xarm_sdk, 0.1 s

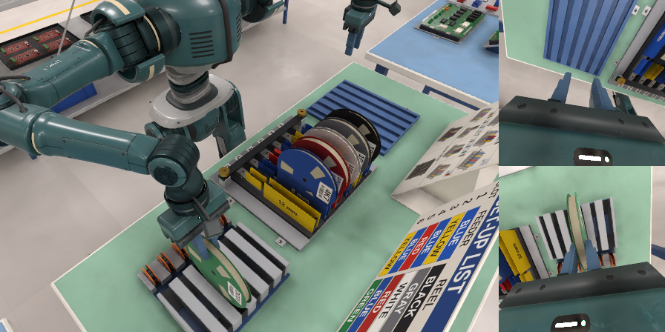R 483 -380 186, 24 -1 -97, 0 -100 1, 15. L 321 363 218, 1 1 -100, 11 -99 -1, 40. Base. Camera 734 -545 757, -44 48 -76, 73 68 1
right.set_servo_cartesian([483.4, -379.9, 186.4, 179.6, -14.1, -0.1])
right.set_gripper_position(116)
left.set_servo_cartesian([321.0, 363.1, 218.4, -179.3, -0.6, 6.1])
left.set_gripper_position(308)
base.move(0.0, 0.0, 0.0)

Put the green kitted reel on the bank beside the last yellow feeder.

right.set_servo_cartesian([482.4, -354.5, 220.4, 180.0, -14.5, -0.2])
right.set_gripper_position(0)
left.set_servo_cartesian([320.7, 363.6, 218.6, -179.4, -0.6, 6.1])
